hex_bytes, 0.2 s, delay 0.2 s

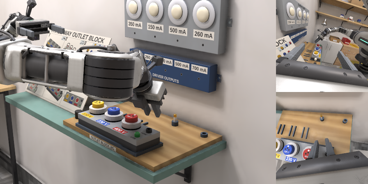R 40 396 1061, 27 81 53, 89 0 -45, 22. L -318 212 1363, 69 7 -72, -73 -1 -69, 110. Camera 506, 0 30 95, 100 0 0

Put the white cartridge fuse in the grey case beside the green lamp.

9D48399827D6829837CCC800800800800800800000
